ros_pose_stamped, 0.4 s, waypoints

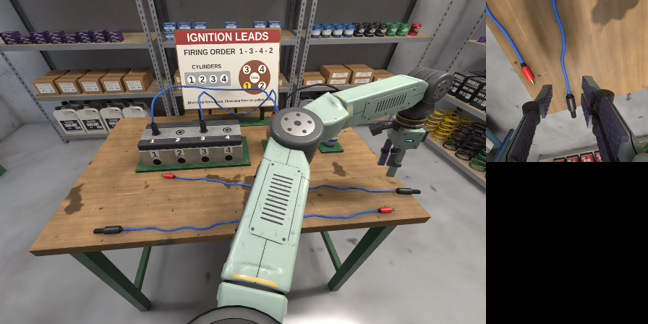R 653 -502 113, -5 -10 -99, 94 -35 -1, 40. Base. Head -6 42. Camera 239 -9 540, 74 -8 -66, -11 -99 0
pose: {position: {x: 0.6527, y: -0.5015, z: 0.1126}, orientation: {x: 0.820, y: 0.569, z: -0.050, w: 0.028}}
gripper: {position: 0.0404}
base: {forward: 0.0000, left: 0.0000, turn_left: 0.000}
head: {pan: -0.106, tilt: 0.726}

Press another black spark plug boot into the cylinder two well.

pose: {position: {x: 0.6369, y: -0.5690, z: 0.0959}, orientation: {x: 0.754, y: 0.649, z: -0.079, w: 0.068}}
base: {forward: 0.0000, left: -0.0001, turn_left: 0.000}
